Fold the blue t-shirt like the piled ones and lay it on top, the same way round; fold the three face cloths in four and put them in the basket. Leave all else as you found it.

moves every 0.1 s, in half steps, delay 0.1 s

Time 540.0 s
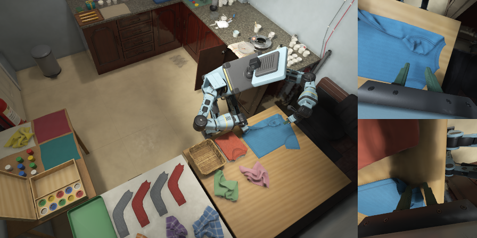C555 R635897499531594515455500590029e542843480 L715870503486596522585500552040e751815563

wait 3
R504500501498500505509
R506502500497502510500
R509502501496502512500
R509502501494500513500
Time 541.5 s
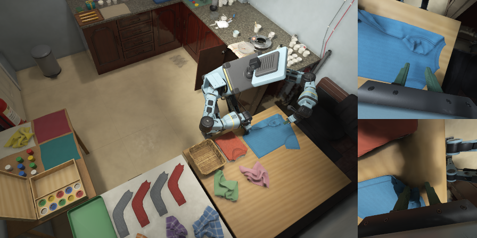C555 R637897500519598509456500590038e553841476 L715870503486596522585500552040e751815563

hold
hold
R500502500500500500492
hold
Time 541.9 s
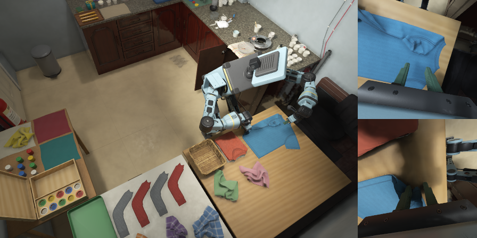C555 R638897499519598509456500590024e553841476 L715870503486596522585500552040e751815563

hold
R500500500500500500492
hold
hold
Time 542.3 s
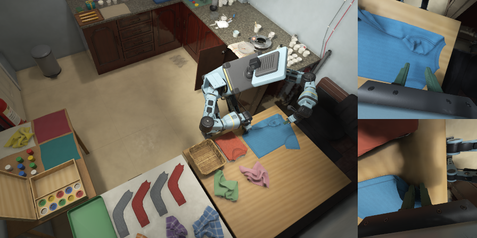C555 R638897499519598509456500590014e553841476 L715870503486596522585500552040e751815563

hold
R500500500500500500493
hold
R500500500500500500503
hold
R500500500500500500495
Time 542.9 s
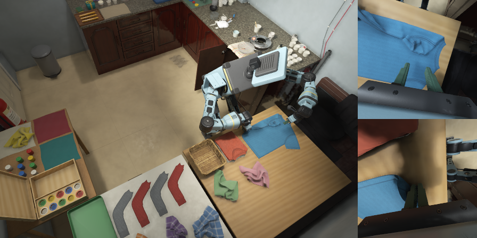C555 R638897499519598509456500590005e553841476 L715870503486596522585500552040e751815563

hold
hold
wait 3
R494494500499498504500
R485488501498498507500
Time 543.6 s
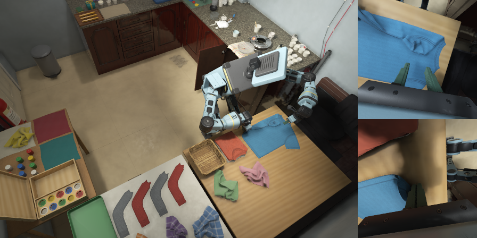C555 R638897499519598509456500590002e553841476 L715870503486596522585500552040e751815563

R479482501495498510500
R473480501493498515500
R471480502492496518500
R471480502492496518500
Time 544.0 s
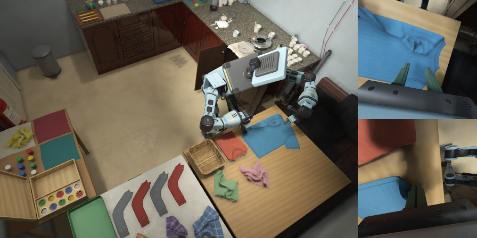C555 R633894500511599506455500589002e553838476 L715870503486596522585500552040e751815563

R472484504492496518500
R472488506491496516500
R473492508491498516500e516480498
R475492507492498518500e520478497
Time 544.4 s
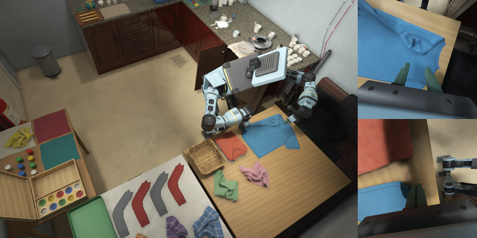C555 R627890500498600499452500588002e556834475 L715870503486596522585500552040e751815563

R477494508492498518500
R480496509491498516500
R484498508492498514500
R489498504495500510500
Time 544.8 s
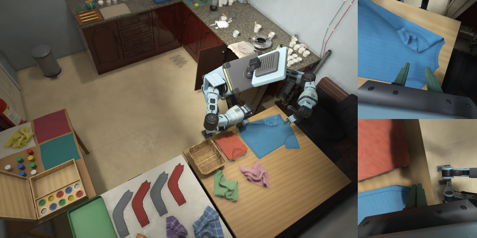C555 R622889502486599492451500587002e560830475 L715870503486596522585500552040e751815563

R494500502
hold
hold
hold
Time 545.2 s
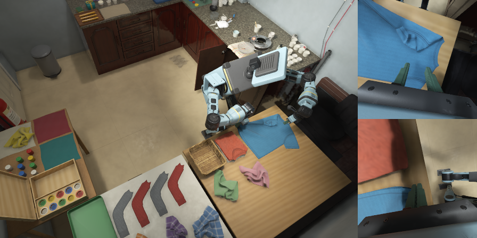C555 R621889503482598490451499587002e562829474 L715870503486596522585500552040e751815563

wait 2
R501498497503498501500
R500496494
R500496489506500504500
R503494484508500505500
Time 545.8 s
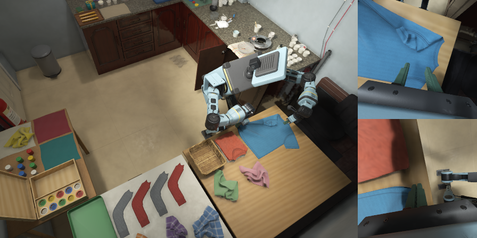C555 R621888502481598492451498587002e562829474 L715870503486596522585500552040e751815563

R506494481511498507500
R507492478513498506500
R511492477515500507500
R512494474516502509500
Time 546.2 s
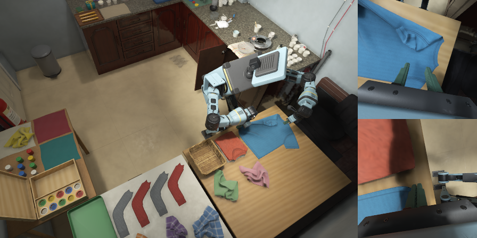C555 R622887497476597500451488586002e562829474 L715870503486596522585500552040e751815563

R514494474517504511500e518494498
R516494473517504511500e523486498
R516496473517504511500e527484499
R516502473519504510500e527490499
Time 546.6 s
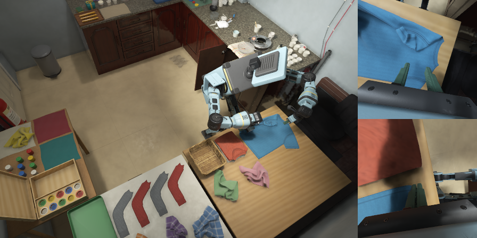C555 R625886492468594513455473585002e566828474 L715870503486596522585500552040e751815563

R516506473519504510500e533496498
R516512473519504512500e538496499
R516516475519506512500e538504499
R514518476519506512500e540504500
